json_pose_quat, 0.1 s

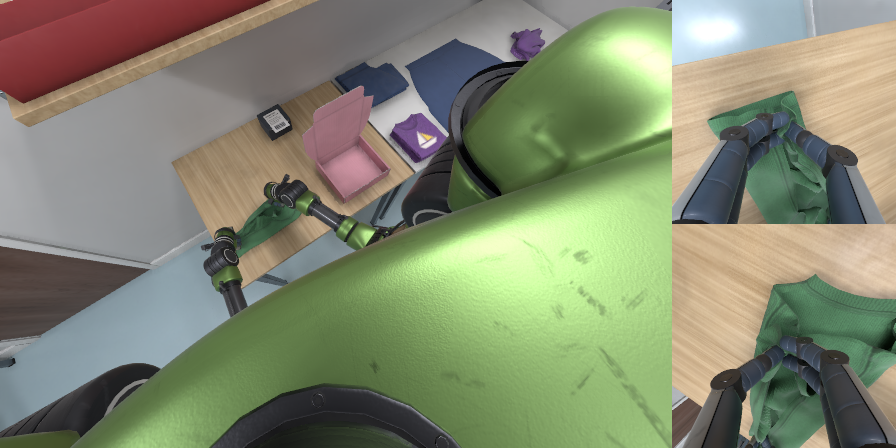R 538 -40 845, 27 10 -96, -81 -51 -28, 0, tips 0 -8 146, 12 4 147, -12 4 147. L 489 180 831, 31 0 -95, 91 -30 29, 0, tips 0 8 146, 12 -3 147, -12 -4 146. Base. Camera 76 -29 1709, 26 -18 -95, -56 -83 0
{"right": {"position": [0.538, -0.040, 0.845], "rotation": [0.111, -0.865, 0.480, -0.095], "gripper": 0.000, "thumb": [0.000, -0.008, 0.146], "index": [0.012, 0.004, 0.147], "middle": [-0.012, 0.004, 0.147]}, "left": {"position": [0.489, 0.180, 0.831], "rotation": [0.093, 0.797, 0.584, 0.126], "gripper": 0.000, "thumb": [0.000, 0.008, 0.146], "index": [0.012, -0.003, 0.147], "middle": [-0.012, -0.004, 0.146]}, "base": [0.000, 0.000, 0.000]}

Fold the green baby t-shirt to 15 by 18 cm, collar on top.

{"right": {"position": [0.531, -0.041, 0.843], "rotation": [0.123, -0.860, 0.483, -0.105], "thumb": [0.000, 0.018, 0.130], "index": [0.012, -0.017, 0.135], "middle": [-0.012, -0.016, 0.136]}, "left": {"position": [0.487, 0.180, 0.830], "thumb": [0.000, -0.018, 0.130], "index": [0.012, 0.018, 0.135], "middle": [-0.012, 0.015, 0.136]}}
